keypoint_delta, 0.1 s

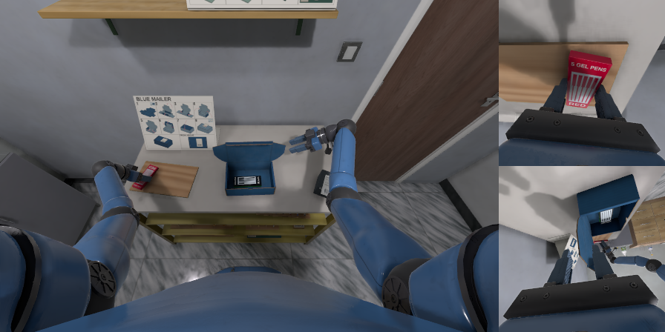R 200 628 551, -80 58 10, -12 1 -99, 39. L -546 797 486, 15 91 40, -94 0 34, 52. Base. Head 0 55. Camera 1628, 0 82 57, 100 0 0

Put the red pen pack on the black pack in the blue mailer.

R500500500 L508478498506501498497501499 B500500500 E500500
